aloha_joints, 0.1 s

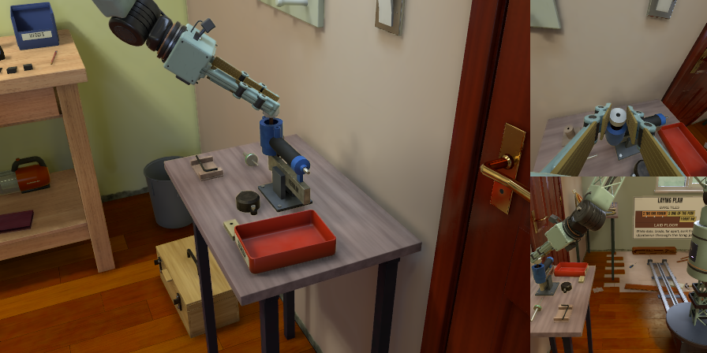R joints -37 55 90 -91 45 -45, 979 414 217, 76 -31 -58, -38 -92 0, 36. Torso joints 164. Base. Camera 538 -681 672, 32 81 -48, 92 -38 -3
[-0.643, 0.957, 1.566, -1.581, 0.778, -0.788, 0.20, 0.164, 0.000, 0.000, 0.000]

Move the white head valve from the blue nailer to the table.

[-0.643, 0.951, 1.565, -1.572, 0.780, -0.800, 0.17, 0.164, 0.000, 0.000, 0.000]
